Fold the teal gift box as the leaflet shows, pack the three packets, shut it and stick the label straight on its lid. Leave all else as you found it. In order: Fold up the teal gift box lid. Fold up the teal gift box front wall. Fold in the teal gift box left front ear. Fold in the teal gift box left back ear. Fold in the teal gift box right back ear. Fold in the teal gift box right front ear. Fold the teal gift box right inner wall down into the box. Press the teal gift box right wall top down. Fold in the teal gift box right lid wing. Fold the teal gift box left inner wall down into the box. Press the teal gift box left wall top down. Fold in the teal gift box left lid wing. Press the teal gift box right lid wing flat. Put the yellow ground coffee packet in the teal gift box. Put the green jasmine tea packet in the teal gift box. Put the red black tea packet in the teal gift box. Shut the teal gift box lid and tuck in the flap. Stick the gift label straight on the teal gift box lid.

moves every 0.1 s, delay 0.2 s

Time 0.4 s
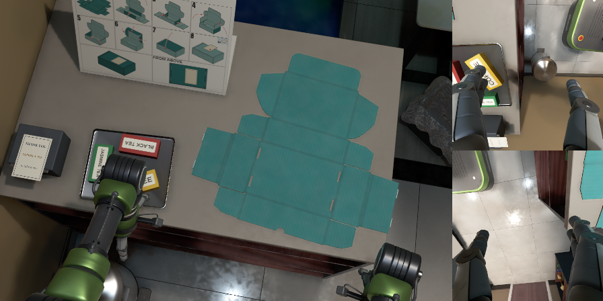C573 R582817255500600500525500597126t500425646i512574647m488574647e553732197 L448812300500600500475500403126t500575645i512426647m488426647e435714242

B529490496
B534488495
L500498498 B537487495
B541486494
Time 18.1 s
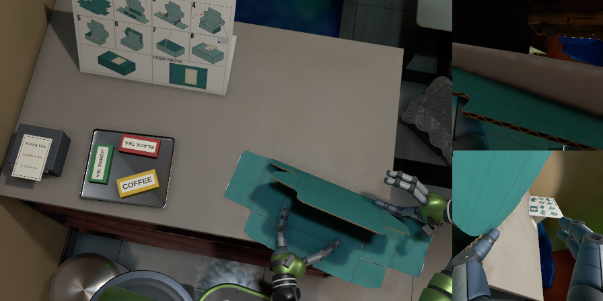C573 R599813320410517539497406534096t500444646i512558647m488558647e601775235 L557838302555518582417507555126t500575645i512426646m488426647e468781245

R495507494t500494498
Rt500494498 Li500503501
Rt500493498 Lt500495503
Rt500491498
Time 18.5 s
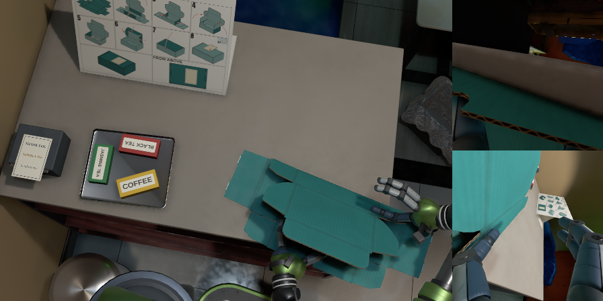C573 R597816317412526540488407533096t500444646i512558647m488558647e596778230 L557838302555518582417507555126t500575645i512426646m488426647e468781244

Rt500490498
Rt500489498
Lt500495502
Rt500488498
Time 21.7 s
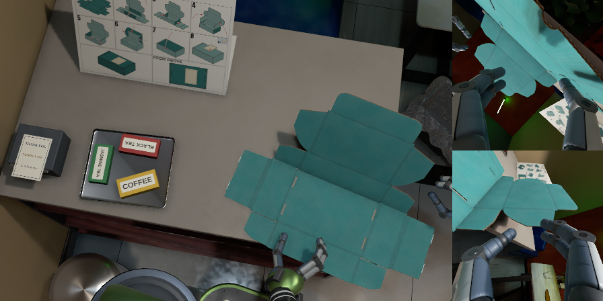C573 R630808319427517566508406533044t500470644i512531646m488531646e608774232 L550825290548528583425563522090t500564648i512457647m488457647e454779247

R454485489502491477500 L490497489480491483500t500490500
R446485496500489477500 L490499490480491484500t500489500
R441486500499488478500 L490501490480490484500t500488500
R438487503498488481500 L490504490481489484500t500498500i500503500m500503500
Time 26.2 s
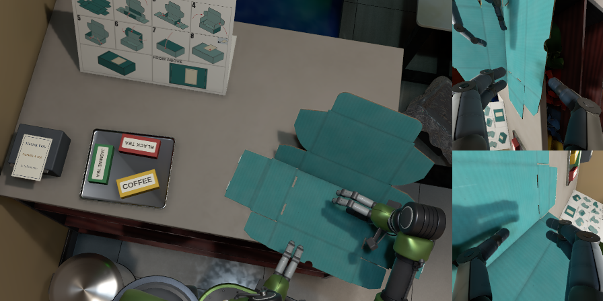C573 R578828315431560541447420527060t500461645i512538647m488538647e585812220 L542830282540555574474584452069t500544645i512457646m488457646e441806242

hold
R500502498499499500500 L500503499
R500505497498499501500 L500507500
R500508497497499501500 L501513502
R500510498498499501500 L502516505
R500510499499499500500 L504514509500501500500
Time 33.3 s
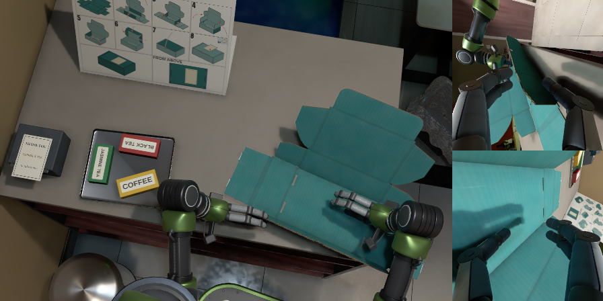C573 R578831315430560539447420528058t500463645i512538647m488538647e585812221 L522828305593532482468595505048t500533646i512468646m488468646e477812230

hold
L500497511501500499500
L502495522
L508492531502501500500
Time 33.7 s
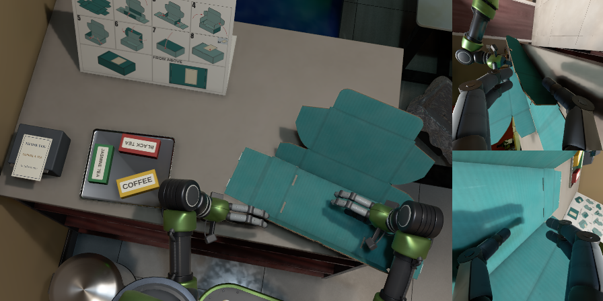C573 R578831315430560539447420528058t500463645i512538647m488538647e585812221 L522828305593532482468595505048t500533646i512468646m488468646e477812230

L517491532
L527491529500503501500
L535492524499505502500
L542495515498507503500
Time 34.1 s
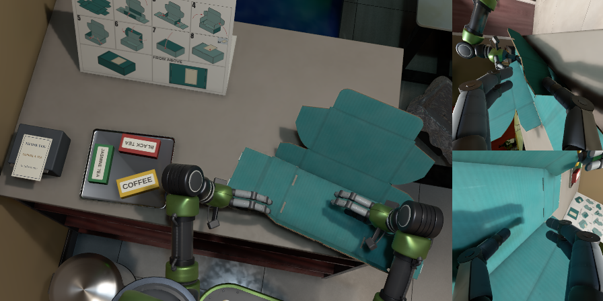C573 R578831315430560539446420528058t500463645i512538647m488538647e585812221 L527825316593532481469595507048t500533646i512468646m488468646e477813242

L545498506498507503500
L544502495498507504500
L540504487498507505500
L534507479499506506500
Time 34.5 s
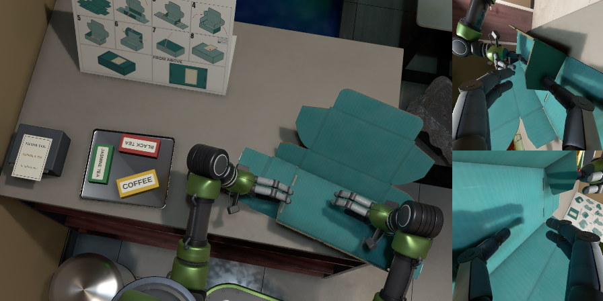C573 R578831315430560539446420528058t500463645i512538647m488538647e585812221 L539824319590534473466594508048t500533646i512468646m488468646e478813251

L527509475500505506500
L519509474500504505500
L512509476500503504500
L507507481
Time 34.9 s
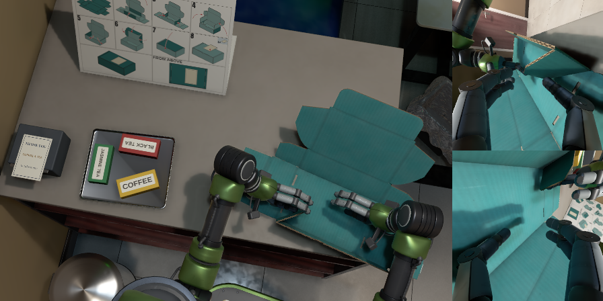C573 R578831315430560539447420528058t500463645i512538647m488538647e585812221 L550826312585540467461591509048t500533646i512468646m488468646e480813253

L504506486500502502500
L502503492
hold
Lt500500499
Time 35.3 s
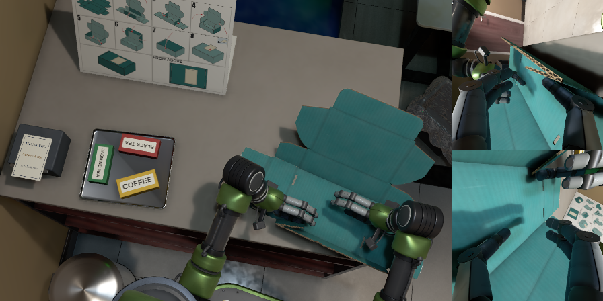C573 R578831315430560539447420528058t500463645i512538647m488538647e585812221 L552829306583543464458590510048t500533646i512468646m488468646e479813249

hold
hold
L499497507500499499500
L497494516500498497500
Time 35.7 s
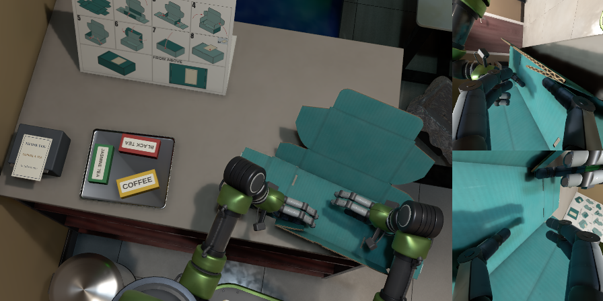C573 R578831315430560539447420528058t500463645i512538647m488538647e585812221 L552829306583543464458590511048t500533645i512468646m488468646e479813249

L489490526500496495500
L481488532500495494500t500500501
L471489530501493494500
L464491524501493494500
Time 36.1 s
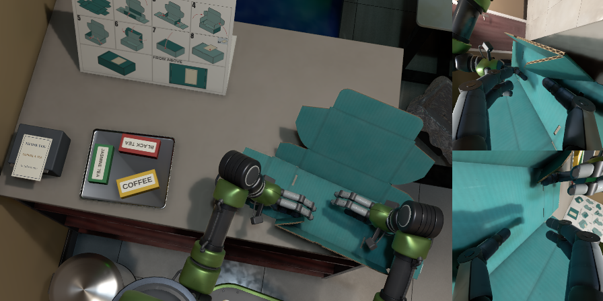C573 R578831315430560539447420528058t500463645i512538647m488538647e585812221 L549826313586539467462592509048t500533645i512468646m488468646e480813252

L460495514502493495500
L462498510503493495500t500498500i500502500m500502500
L472499523506497494500t500495499i500504500m500504500
L484500543509501493500t500498500i500502500m500502500
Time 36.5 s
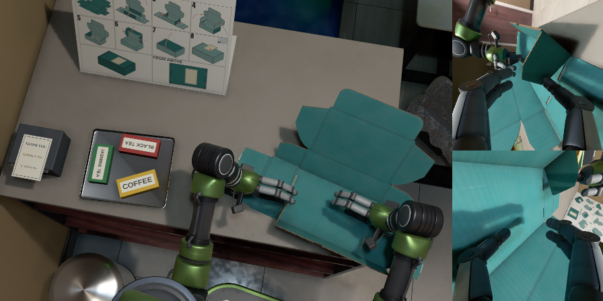C573 R578831315430560539447420528058t500463645i512538647m488538647e585812221 L538824319590534474467594508048t500533646i512468646m488468646e479813252

L492501559508506494500t500494499i500504500m500504500
L496503566505509496500t500501500i500500501m500500501
L498504566501510500500i500499500
L500505564500509502500i500499500m500499500
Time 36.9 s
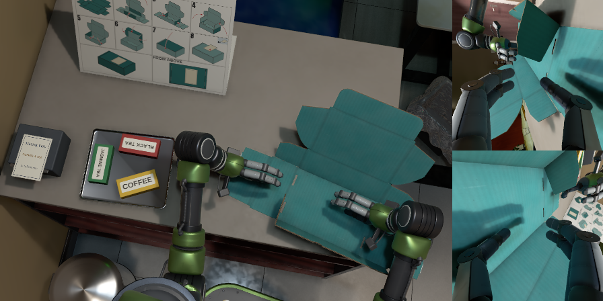C573 R578831315430560539447420528058t500463645i512538647m488538647e585812221 L531824334592529475474595516040t500528645i512471646m488471646e478812259

L504505554499507502500
L508506543
L515509531498502499500
L521512521497501497500
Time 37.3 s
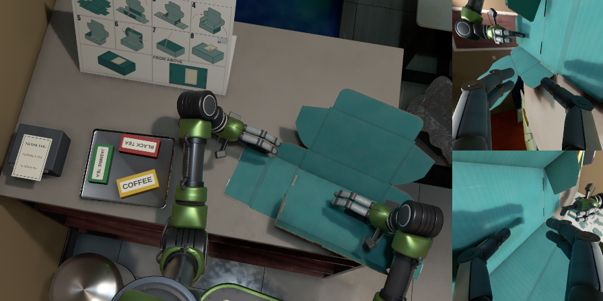C573 R578831315430560539447420528058t500463645i512538647m488538647e585812221 L531826354589529465476595518043t500530645i512471647m488471647e480805283

L523512511496500497500
L522509502497500498500
L519505492498499499500
L516502483
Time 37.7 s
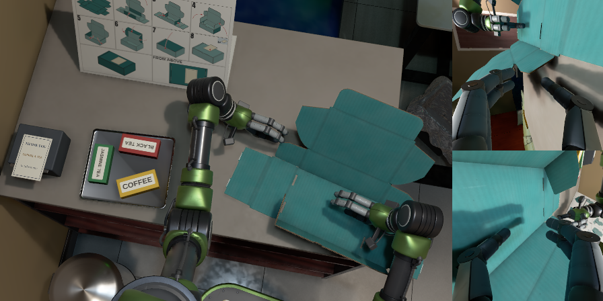C573 R578831315430560539446420528058t500463645i512538647m488538647e585812221 L537829361589525462479597515043t500530645i512471647m488471647e482800294

L507499478
L497495476t500501501
L492489471499499499500
L494483466500497500500t500503500i500497500m500497500
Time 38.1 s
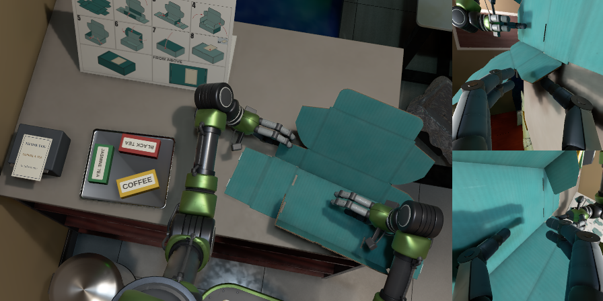C573 R578831315430560539447420528058t500463645i512538647m488538647e585812221 L541829357589525463479597515042t500530645i512471647m488471647e484801291

L501482460500495501500t500503500
L510483458500493501500t500504500i500496500m500496500
L520487460500492501500t500505500i500496500m500496500
L528490463500492502500t500506500i500496500m500496500
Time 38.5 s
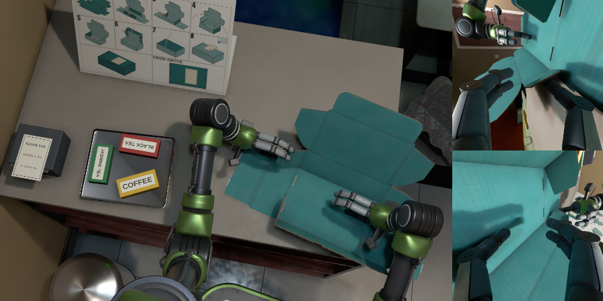C573 R578831315430560539446420528058t500463645i512538647m488538647e585812221 L540824346591526467478597514047t500533646i512468647m488469647e482807280

L535495470502494504500t500507499i500495500m500495500
L540499477503496507500t500506499i500496500
L541504486504498509500t500507499i500495500m500495500
L540507493504499509500t500507500i500495500m500495500
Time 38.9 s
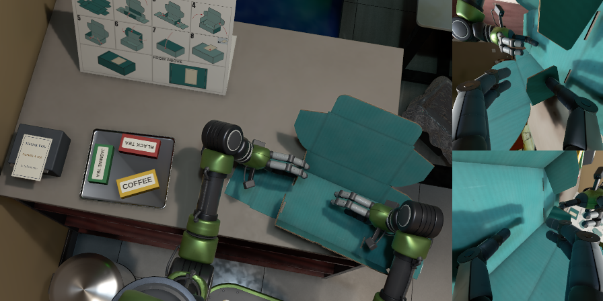C573 R578831315430560539447420528058t500463645i512538647m488538647e585812221 L551821333592531476472595513060t500541645i512463647m488463646e483811265

L535508499504500509500t500507500i500495500m500495500
L529509502503500508500t500506500i500495500m500495500
L521507504503500506500t500505500i500495500m500495500
L515505504502500504500
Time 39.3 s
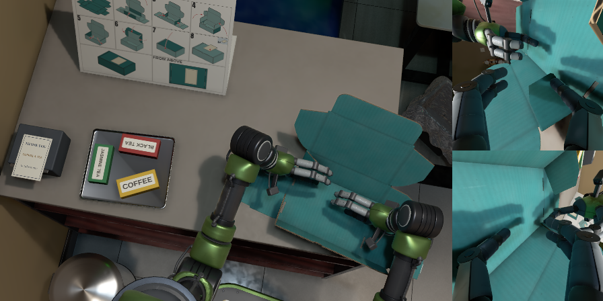C573 R578831315430560539447420528058t500463645i512538647m488538647e585812221 L563824332588541478462591517073t500548645i512458647m488458647e487810266

L509502503t500502501
Lt500500501
Lt500499501
Lt500498500
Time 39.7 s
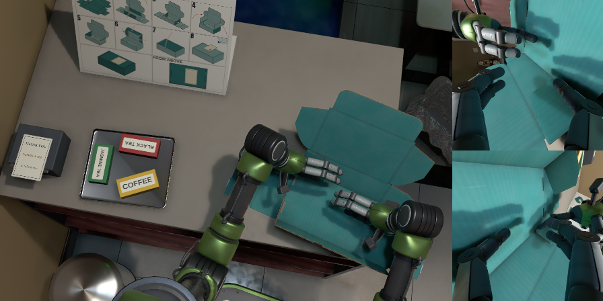C573 R578831315430560539447420528058t500463645i512538647m488538647e585812221 L566825333587545478459589519079t500551645i512455647m488455647e489810268

Lt500497500
Lt500497500
L497497498500500499500t500501500i500497500m500497500
L490492495499500497500
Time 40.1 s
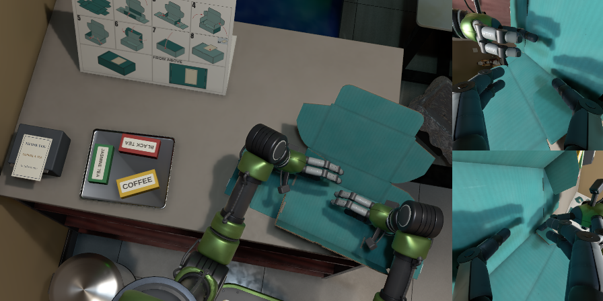C573 R578831315430560539447420528058t500463645i512538647m488538647e585812221 L567825333587545478459589519077t500549646i512455647m488455647e489810268

L479486493497500493500t500505500i500495500m500494500
L468481495496500490500t500505500i500496500m500496500
L459481501495501488500t500507500i500494500m500494500
L455484509495502489500t500506500
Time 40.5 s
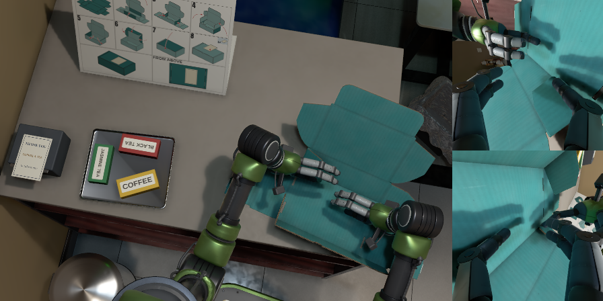C573 R578831315430560539447420528058t500463645i512538647m488538647e585812221 L561821332589539477464592516084t500552646i512451647m488450647e486811266

L458489517496504491500t500505500i500494500m500494500
L465494524497506494500t500502500m500496500
L476496522504509493500t500507500i500491500m500491500
L487495514514512489500t500509500i500490500m500490500
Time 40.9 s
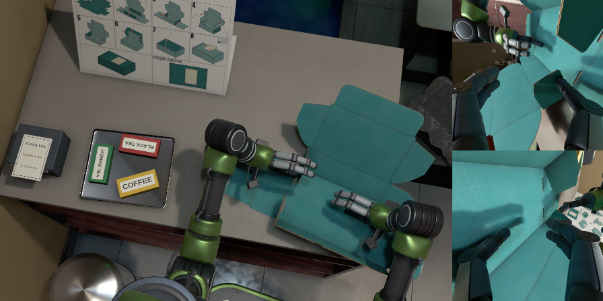C573 R578831315430560539447420528058t500463645i512538647m488538647e585812221 L548817335592528474475596513095t500558646i512445647m488445647e483811267

L494494505523514484500
L498493500529514482500t500504500
L499493498531514482500
L500492497533512482500
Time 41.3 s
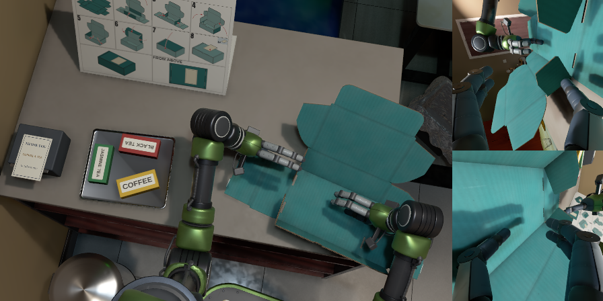C573 R578831315430560539447420528058t500463645i512538647m488538647e585812221 L543814339591519463495593536114t500567646i512435647m488435647e481809271

L501493496534510483500
L502493495535508484500
L504495492536507485500
L507497489536507485500
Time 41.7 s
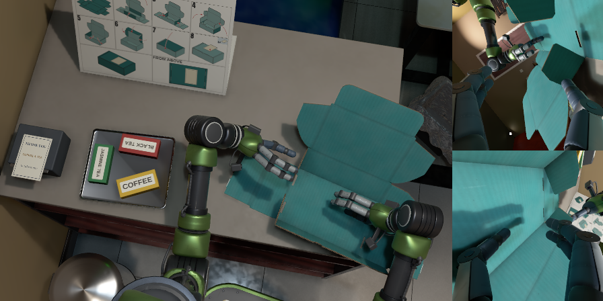C573 R578831315430560539447420528058t500463645i512538647m488538647e585812221 L542812338589517458518571568115t500567646i512435647m488435647e480811267

L512502483536507485500
L518507477536507485500
L520511475532506487500
L518513477524504490500
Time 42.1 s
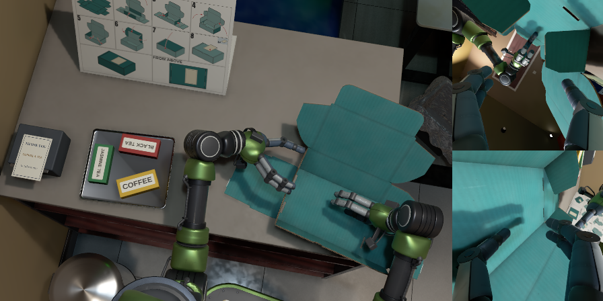C573 R578831315430560539447420528058t500463645i512538647m488538647e585812221 L545812334589519458533538587115t500567646i512435647m488435647e479812260

L512511483515502494500
L507507491508501497500
hold
hold
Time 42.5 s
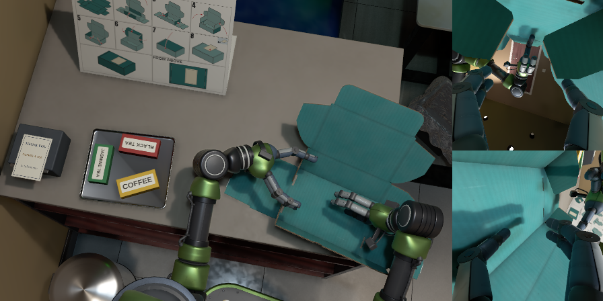C573 R578831315430560539447420528058t500463645i512538647m488538647e585812221 L550816327589521459540508591115t500567646i512435647m488435647e478813250

hold
hold
L501504500t500498500i500501500m500501500
R501509498 L501508499t500494501i500504501m500504501
R500505499499501501500 L500511499t500499500i500501500m500501500
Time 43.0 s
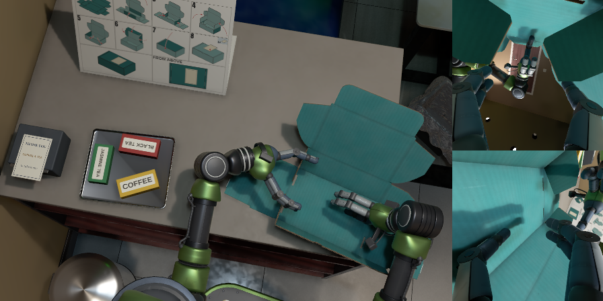C573 R578831315430560539447420528058t500463645i512538647m488538647e585812221 L551816327589521459540507591115t500567646i512435647m488435647e478813250

R499499499499502501500t500484500i500497500m500497500 L501511499t500498500i500502500m500502500
R501493498501502500500t500501501i500496500m500496500 L501509500t500496500i500503500m500503500
R505488495504501500500t500513499i500491499m500491499 L502506499t500489501i500508501m500508501
R515485487510500500500t500523496i500487498m500487498 L502505498t500480502i500515502m500515502
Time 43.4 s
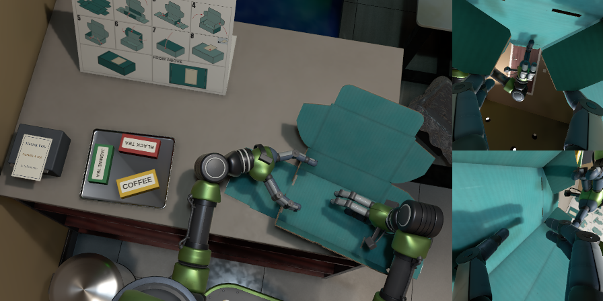C573 R578830315430560539447420529060t500459646i512536647m488536647e585813221 L551819327589521459540507591108t500563646i512438647m488438647e478813249

R525485479515499501500t500527492i500483496m500483496 L502505496t500474500i500521501m500521501
R535489469516498502500t500497501i500502501m500502501 L502505496499500500500t500477499i500519500m500519500
R543493462514498502500t500488503 L502505496t500484497i500516498m500515498
R546496458511498501500 Lt500499499i500504499m500503499
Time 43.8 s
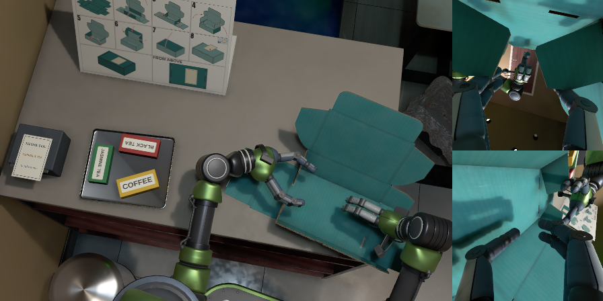C573 R584826311430555546448417519023t500482641i512523644m488523644e584813216 L551820327589522460540506591070t500541647i512454649m488454649e478813249

R546499456509499500500 L502504497t500507499i500497499m500497499
R541500455507500499500 L502504497t500511501i500492500m500493500
R535502454504502499500 L502504497t500505500i500498500m500499500
R525503454500506502500 L502504496t500510500i500492500m500494500
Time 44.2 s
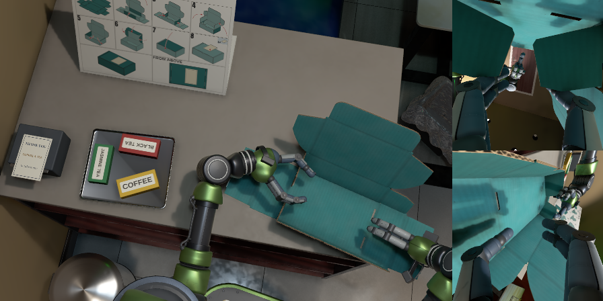C573 R599824297428547551449414507047t500467645i512532647m488532647e581813208 L552821326589521460540507591058t500536645i512462647m488460647e478813248

R515506454496510507500 L503505495500499500500t500505499i500496499m500498499
R504509454493517513500 L503505495t500509499i500491499m500494499
R495510455492521516500 L503506495t500504500i500493499m500498500
R490509463493515512500 L502507495t500503500i500492499m500499500
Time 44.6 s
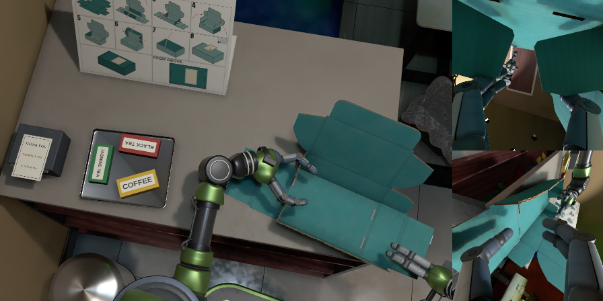C573 R608826280431543558455412513047t500467645i512532647m488532647e572813202 L553821326589522460539508592072t500546645i512459647m488456647e478813248

R489506474496506505500 L502507495i500493499
R493504486 Li500493499
R496502493 Lt500499500
Lt500498500i500493499
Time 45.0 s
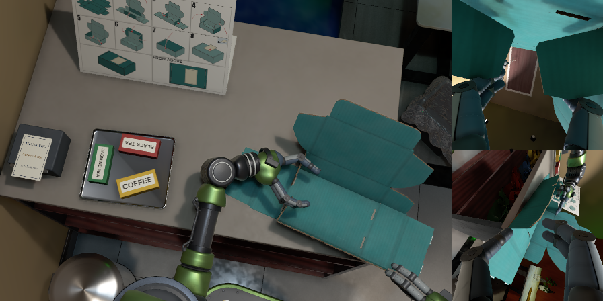C573 R606828271435540565467409523048t500467645i512532647m488532647e564811198 L554821325589522460539508592077t500549645i512456646m488454647e478813248

R499500499500499500500 Li500493500
L498506496501500498500
Lt500498501i500494500
R497499501
R494499503499499501500
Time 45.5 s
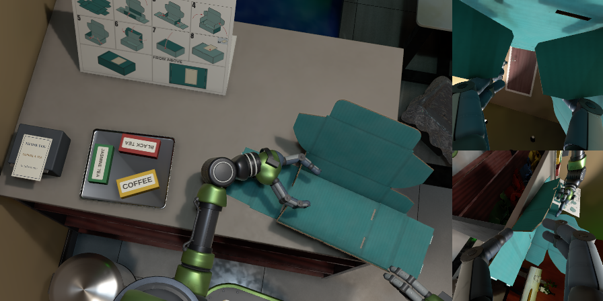C573 R605829270434541564466409523048t500467645i512532647m488532647e563811198 L555821325589522460539509592077t500548645i512454647m488454647e478813248

R489499506497500502500 Lt500499500i500496499
R484499509496500503500 Lt500499500
R483499511496501504500
R485498511497502505500
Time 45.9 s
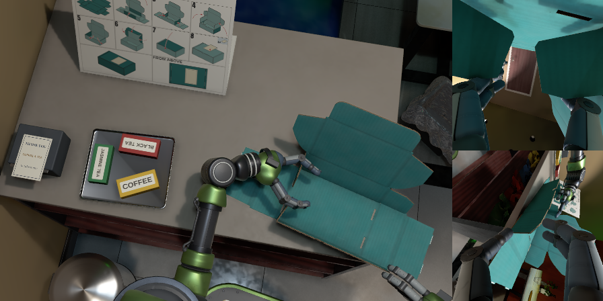C573 R604829271434541563467409524048t500467645i512532647m488532647e563811197 L555821325589522460539509592075t500546646i512454647m488454647e478813248

R493497513499504505500
R502495517500507504500 Li500495500
R507493523501506503500 Lt500500499
R508492528501502502500
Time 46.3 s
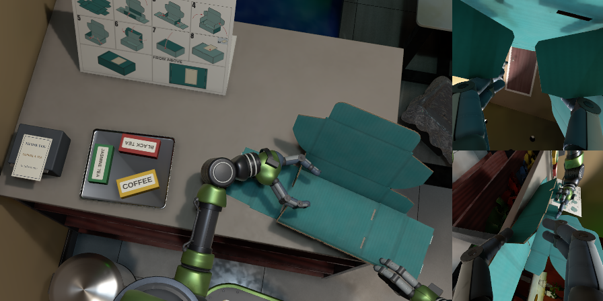C573 R599828274433540563472408529048t500467645i512532647m488532647e564811195 L555821325589522460539509592074t500546646i512455646m488454647e478813248

R503492532501498502500
R497491535501494502500
R489492535501492502500 Li500499500
R481493533501491503500 Li500501500
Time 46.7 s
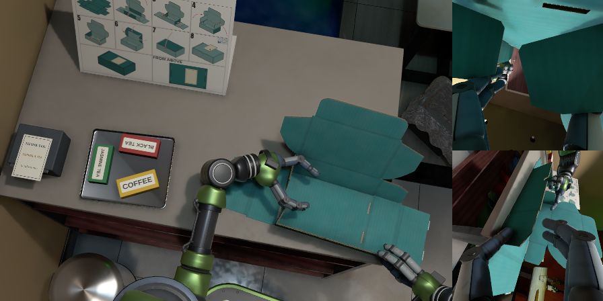C573 R601826284434537565476407529048t500467645i512532647m488532647e570812199 L554823325589522460539509592076t500546645i512451647m488454647e478814247

R473496527500490503500
R467499521499490503500 Li500502500
R464501512498490502500 Li500502500
R464503505498491501500 Li500502500
